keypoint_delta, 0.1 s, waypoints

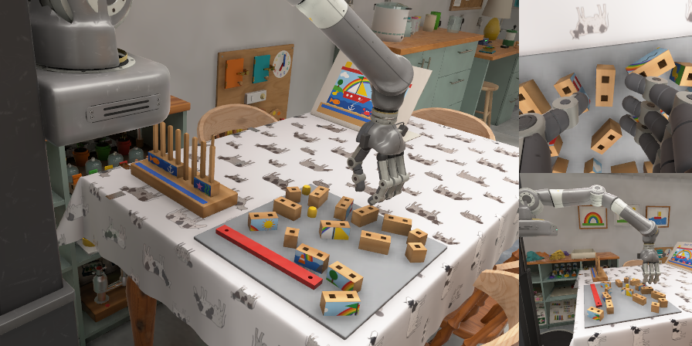R 317 509 1034, 1 100 -2, 60 -3 -80, 42, tips 0 -34 176, 30 32 178, 0 32 178, -30 31 179. Base. Camera 612, 3 43 90, 100 -8 0

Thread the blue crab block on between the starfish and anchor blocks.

R500511500505500493495501508t500507498i500496499m500497499r500496499 B500500500
